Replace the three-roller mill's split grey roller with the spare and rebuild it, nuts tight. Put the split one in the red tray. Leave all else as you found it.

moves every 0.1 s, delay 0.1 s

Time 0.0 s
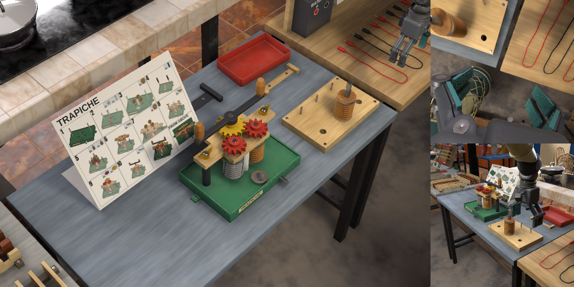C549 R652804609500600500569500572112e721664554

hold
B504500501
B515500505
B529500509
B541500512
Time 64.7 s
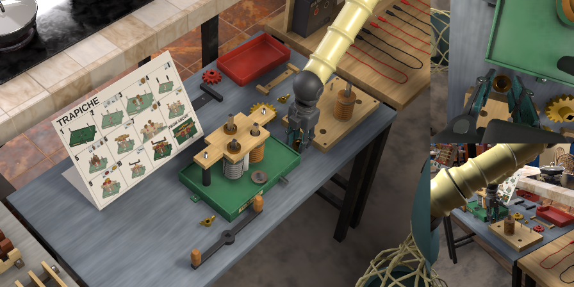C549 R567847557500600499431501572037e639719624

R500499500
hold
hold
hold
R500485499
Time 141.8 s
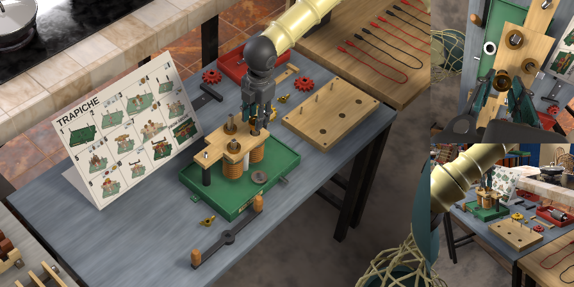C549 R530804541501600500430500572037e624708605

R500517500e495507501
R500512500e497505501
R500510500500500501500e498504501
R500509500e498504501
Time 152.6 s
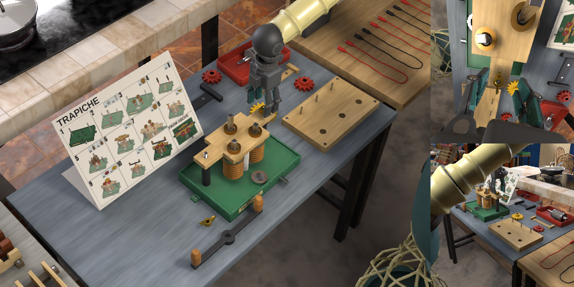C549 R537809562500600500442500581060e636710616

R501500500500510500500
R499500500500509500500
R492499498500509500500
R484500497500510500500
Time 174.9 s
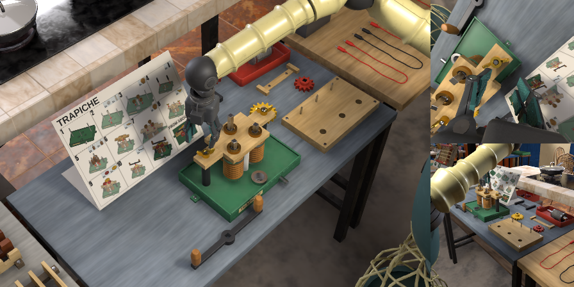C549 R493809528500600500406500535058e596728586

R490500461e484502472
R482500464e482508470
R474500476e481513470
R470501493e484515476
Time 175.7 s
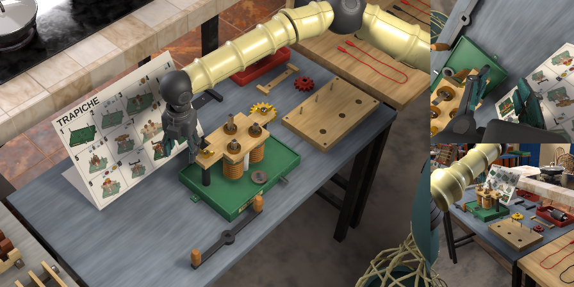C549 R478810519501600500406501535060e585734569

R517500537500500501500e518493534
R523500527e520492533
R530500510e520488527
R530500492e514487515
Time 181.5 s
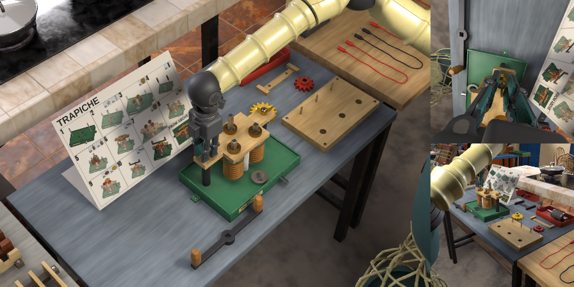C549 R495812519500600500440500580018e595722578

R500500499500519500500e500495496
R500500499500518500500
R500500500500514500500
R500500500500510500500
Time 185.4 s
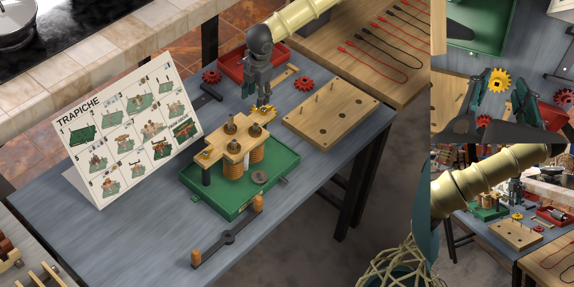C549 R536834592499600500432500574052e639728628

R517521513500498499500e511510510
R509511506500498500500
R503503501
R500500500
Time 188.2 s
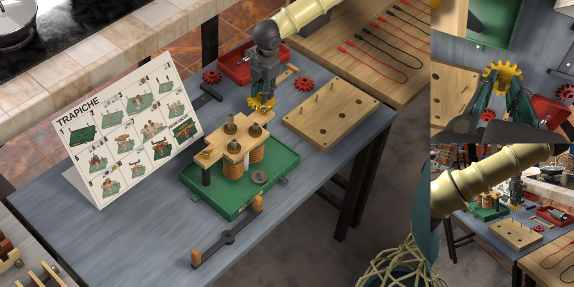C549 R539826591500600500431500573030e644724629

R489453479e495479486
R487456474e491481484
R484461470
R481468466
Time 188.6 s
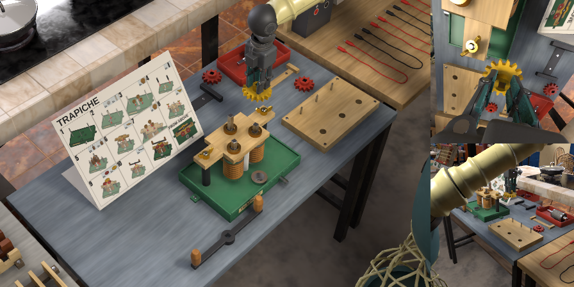C549 R534806581500600500431500573030e641715623

R479473462e477488476
R478475460e475490475
R478478459e474491473
R477483457e473493472
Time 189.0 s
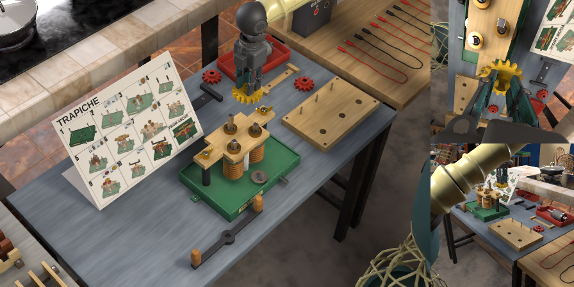C549 R524794565500600501431500573030e632709612

R477489457e472496471
R480494463e476498475
R485497473
R493498486
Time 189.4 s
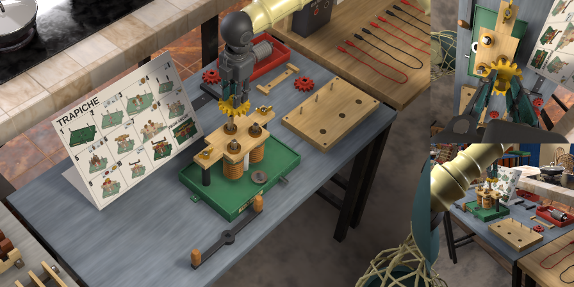C549 R514790547500600501431500573030e620707600

R499498496
hold
hold
hold
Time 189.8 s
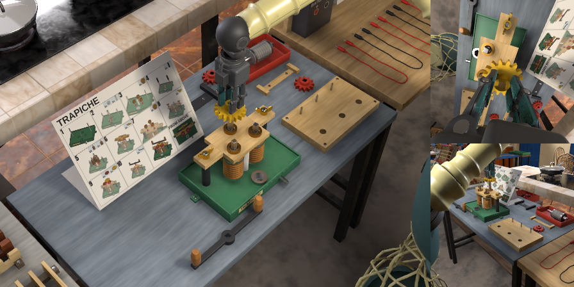C549 R512789544500600500431500573029e617707598

R500500500
R500502500499500500500
R500504500
R500504500
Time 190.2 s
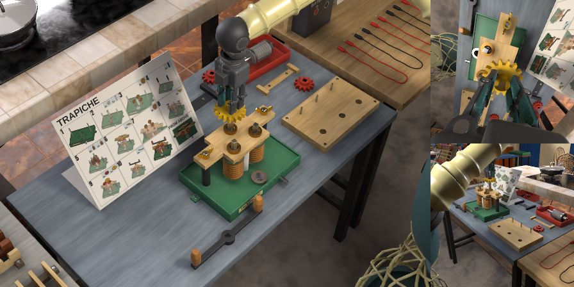C549 R512790544500600500431500573029e617708598

R500503500
R501503500
R501504500
R500504500
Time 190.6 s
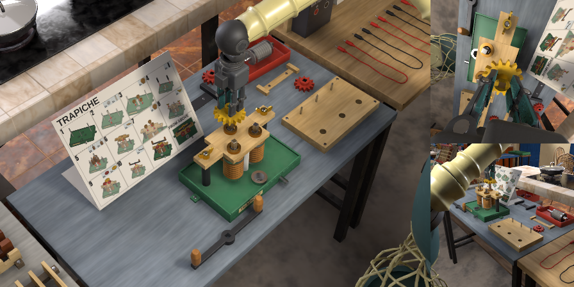C549 R512793544500600500431500573029e617709598

R500503499
R500504500
R500504500
R500503500
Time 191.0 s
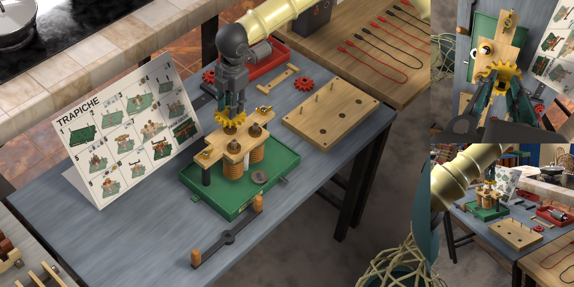C549 R512795544500600500431500573029e616709598

R500503499e498505502
R500504499
R500504500
R500504500
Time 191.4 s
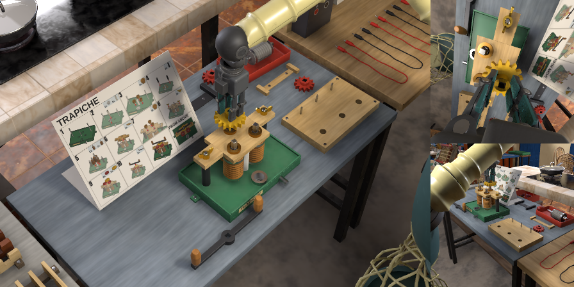C549 R512798544500600500431500573029e615711599

R501504499
R501504499
R500504500
R500504500
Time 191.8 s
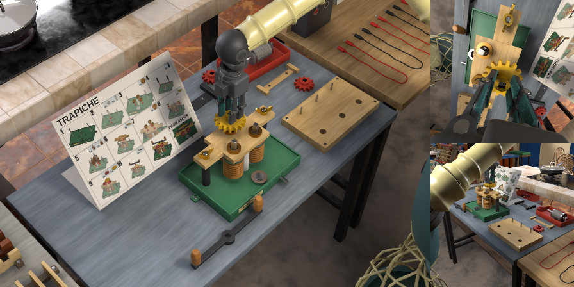C549 R512800544500600500431500573029e615712599

R500504500
R500504500
R500504500
R500503500
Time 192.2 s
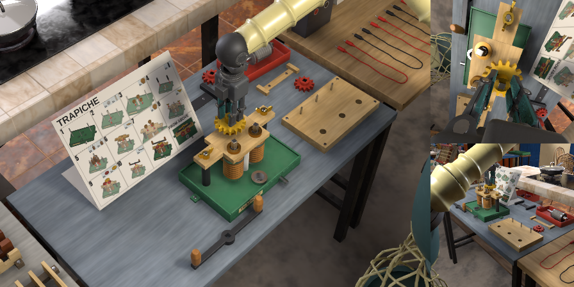C549 R512803544500600500431500573029e615713599

R500503500
R500504500
R500504500
R500503500
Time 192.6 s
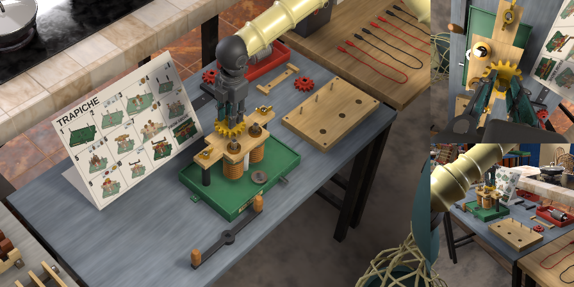C549 R512805544500600500431500573029e614714599

R500501500
hold
hold
R500498500
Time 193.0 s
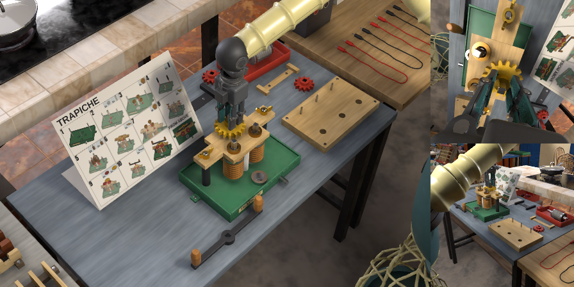C549 R512806544500600500431500573029e614714599

hold
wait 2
R500500500500500500522
hold
R500501500
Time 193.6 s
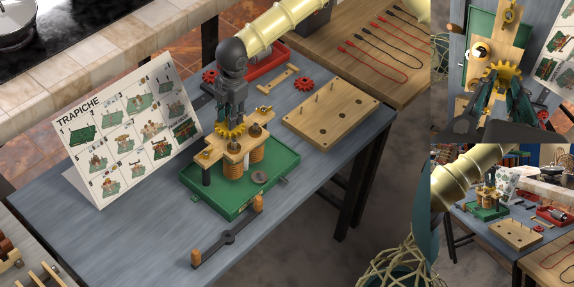C549 R512806544500600499431500573036e614714599

hold
hold
hold
R500485502
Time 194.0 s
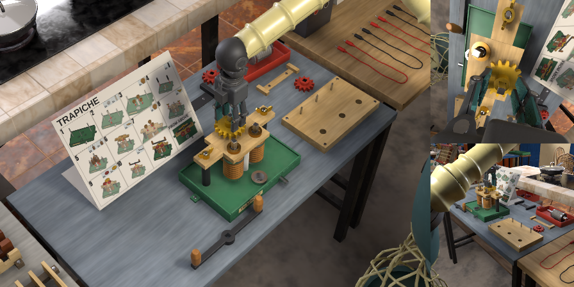C549 R512806544500600499431500573052e614714599

R499471508
R498469521e511492506
R496479533e511500512
R493499543e508509516
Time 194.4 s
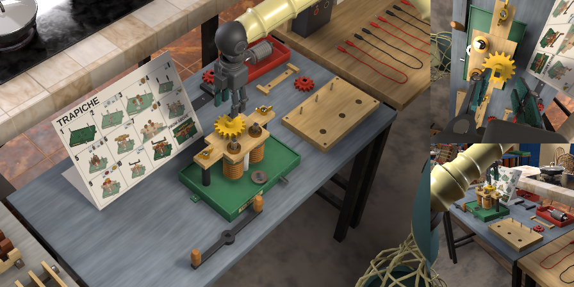C549 R512796550500600500431500573052e617711600

R493516546e505516518
R494524546e503520518
R494525545e503520516
R494526545e502520514
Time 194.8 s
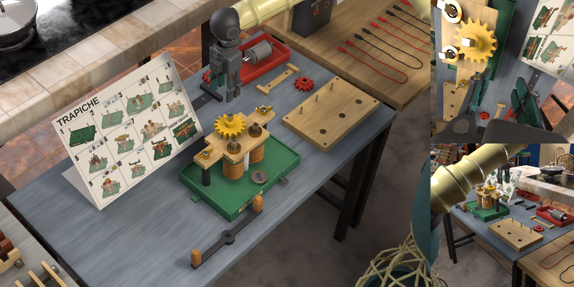C549 R509802571500600499431501573052e620717608

R494526545e502520514
R493526544e501521513
R493525545e500521512
R494525545e500522511
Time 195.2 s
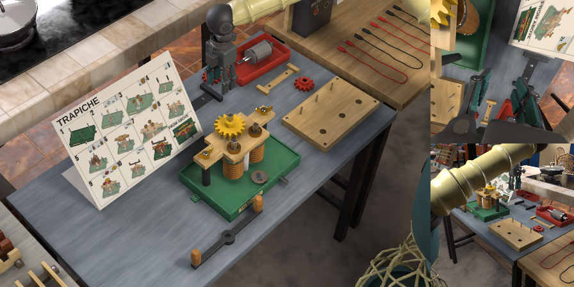C549 R506814591500600499431501572052e620726614

R494526545e499522509
R493526544e498523508
R493525544e497523507
R494526545e496524506
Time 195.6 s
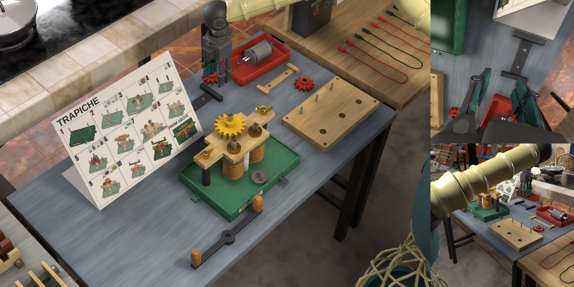C549 R504826611501600499431501572052e620736618

R494526545e495525504
R493526545e493526502
R493525543e492526500
R494521537e492524499
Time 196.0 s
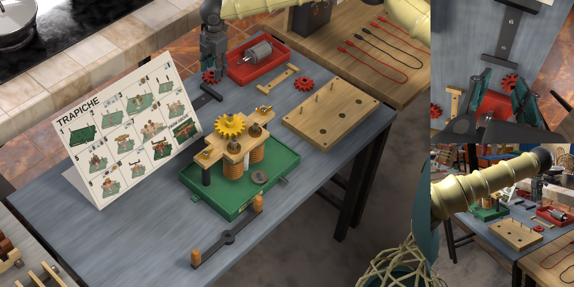C549 R501837631501600499431501572052e617748620

R496516528
R497507514
R499501503
hold
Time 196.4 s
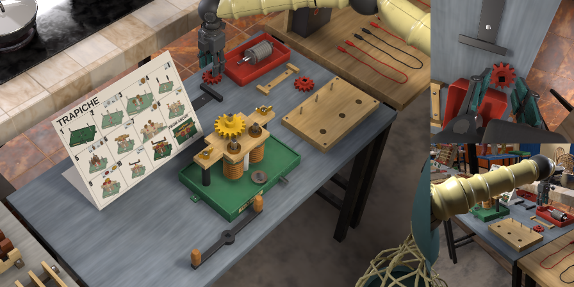C549 R500843641500600499431501572052e615757619

hold
hold
hold
R499506499
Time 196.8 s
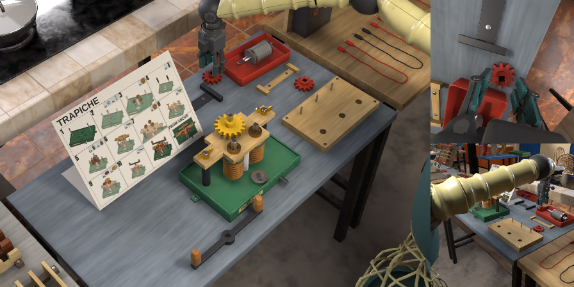C549 R500843641500600499431500573052e615756619

R499512499501499500500
R499513499
R500508500500500500460
R501503500500500500460
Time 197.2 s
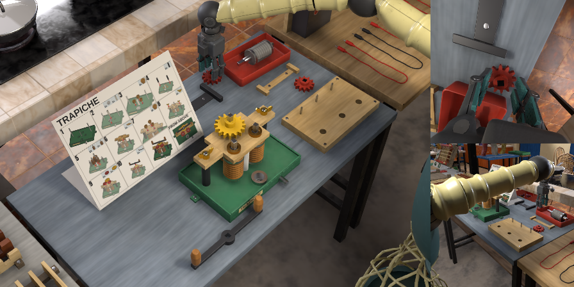C549 R499847641500600500430500572052e614758619

R501501500500500500460
R500501500500500500471
hold
hold
R500486500
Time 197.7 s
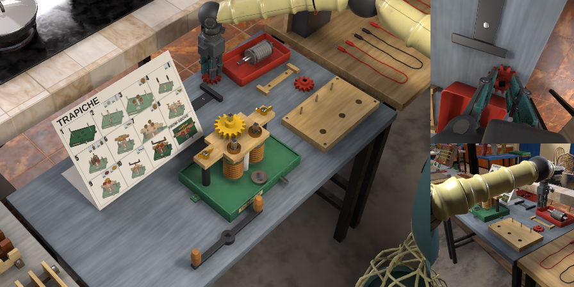C549 R500848641500600500430500572029e614758619

R500470498e506484501
R502457489500502500500e508476502
R503456477500503500500e509472501
R504463465500504500500
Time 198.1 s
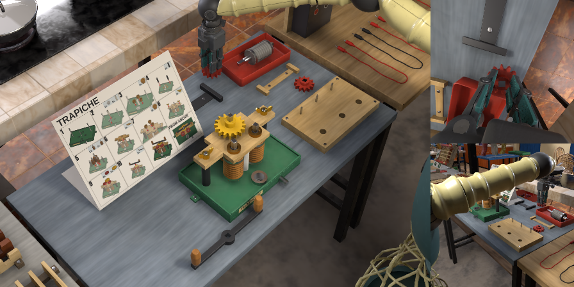C549 R500837639500600500431500573029e616752620

R506471457500505500500
R507474453500506500500
R507474452499506499500
R506474452499506499500e503477493
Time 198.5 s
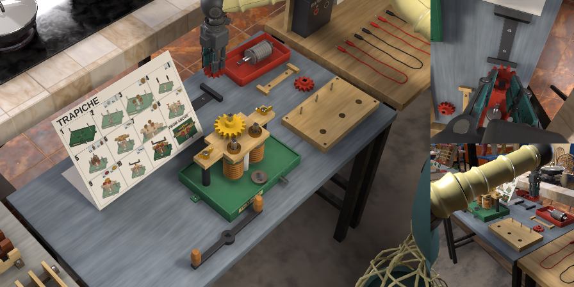C549 R502824622499600501437499578029e620738619

R506475453499506500500e503478493
R506475453499506500500e502477491
R506475453500506500500e500476488
R506475452500506499500e499478487
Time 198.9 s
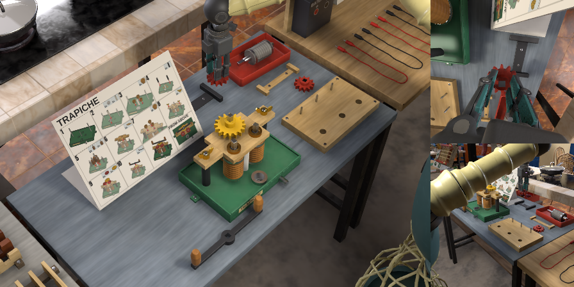C549 R505813601500600500445500583029e621728615

R506475452500506499500
R506475453499506500500
R507474453499506500500
R507474453500506500500e498479483
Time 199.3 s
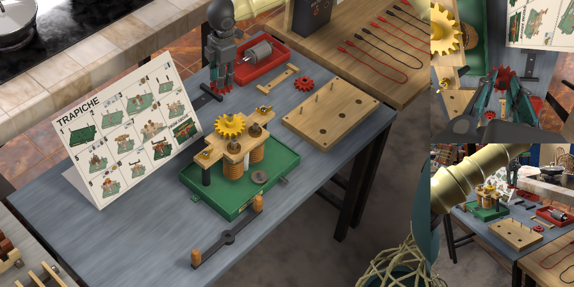C549 R507803581500600500453499588029e621717609

R506475453500506500500
R506478452499506500500
R506481450499506499500
R507488449500507499500e492485478
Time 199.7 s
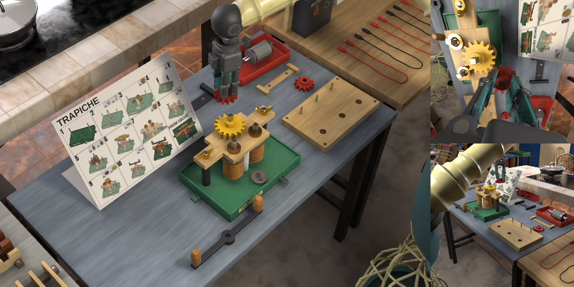C549 R510792560500600500461500592029e620708601

R507494448500507500500e491488478
R506501449500506500500e490490477
R507505452499506500500
R505513463499505500500
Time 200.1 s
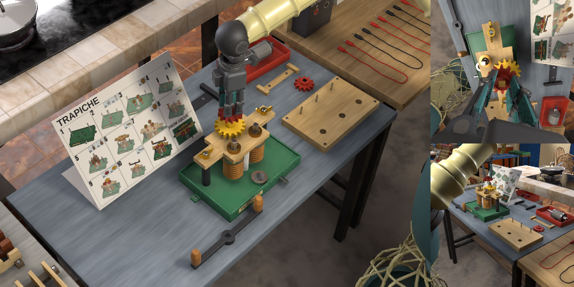C549 R512790537500600501471499596029e616702590

R503519477500503500500
R501514490
hold
R501498500
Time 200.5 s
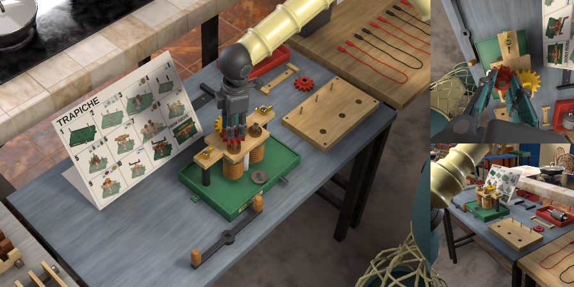C549 R514796526500600501476499597029e612701584

hold
hold
R500502500
R501504500
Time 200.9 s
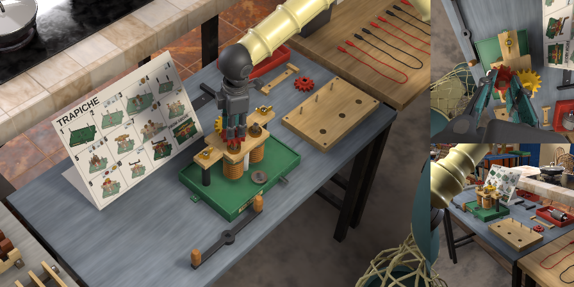C549 R514796526500600500476500597029e612701584

R502504500
R501504501499501501500e500504505
R500504501
R500504500500500500500
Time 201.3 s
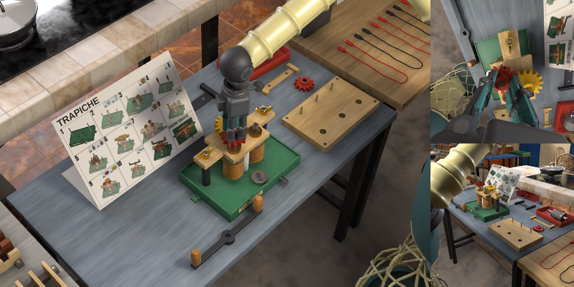C549 R514798526500600500476500597029e612702585

R501503499
R501504499
R500504500
R500504501
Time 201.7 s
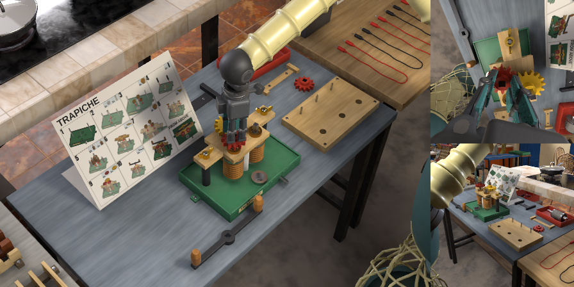C549 R514801526500600500476500597029e611703585

R500504500
R500504500
R500504500
R500504500
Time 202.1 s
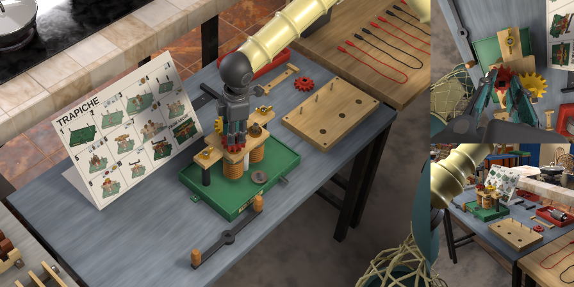C549 R514803526500600500476500597029e610703585

R500505500
R500504500
R500504500
R500504500
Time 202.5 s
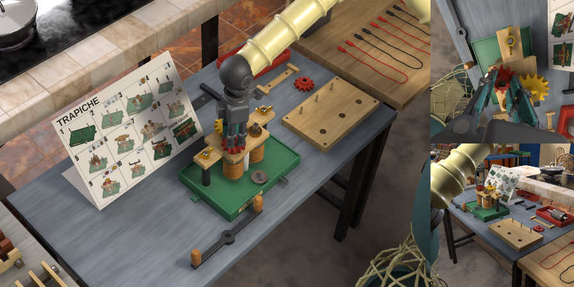C549 R514805526500600500476500597029e610704585

hold
R500501500
hold
hold
R500499500
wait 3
R500500500500500500522
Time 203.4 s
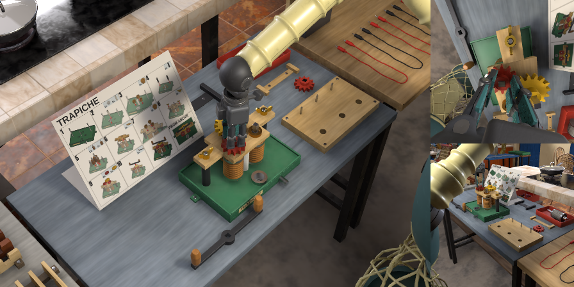C549 R514806526500600500476500597029e609704585

hold
R500501500
hold
hold
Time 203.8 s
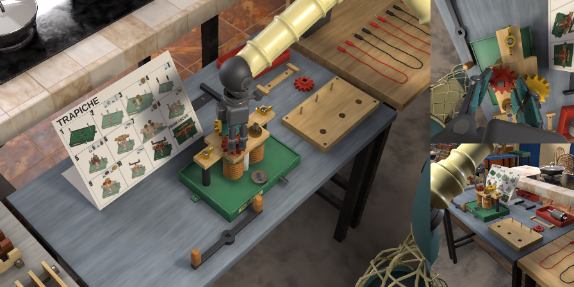C549 R514807526500600500476500597052e609704585

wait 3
R503486504
R507472511500498500500
R515470522500497500500e523488519
R521479532500495500500e528493528
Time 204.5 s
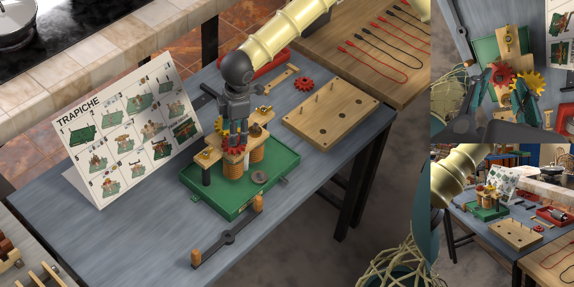C549 R515801528500600500475500597052e613701586

R524494541500494500500e530498532
R526506544500494499500e529503534
R527511543500494499500e529506534
R526513543500494500500e529507532
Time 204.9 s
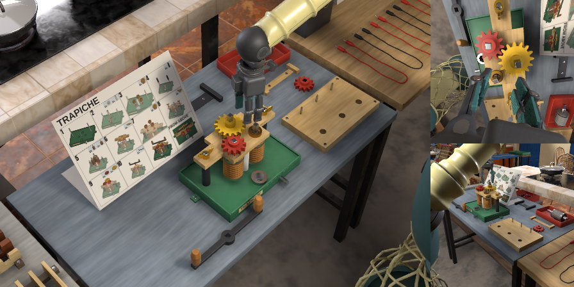C549 R526797545500600500467500594052e626700600

R526513544500494500500e530508531
R527513543500494499500e531508529
R527513543501494499500e531510528
R526514542501494500500e531511527
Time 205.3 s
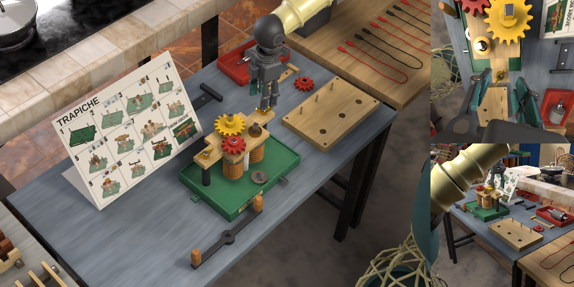C549 R538803564499600499458501591052e640704614

R525517542500494500500e530512526
R525520542500495499500e529514524
R525521540500495499500e529515522
R524521540501494500500e529516521
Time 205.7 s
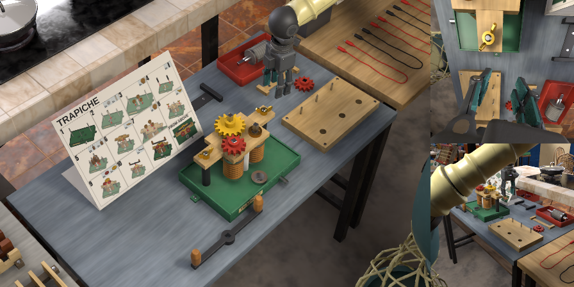C549 R550810582500600499450501587052e654709626

R524521540501494500500e529516520
R525522540500494500500e529516519
R525522540500494500500e530517518
R525522541501495500500e529518516
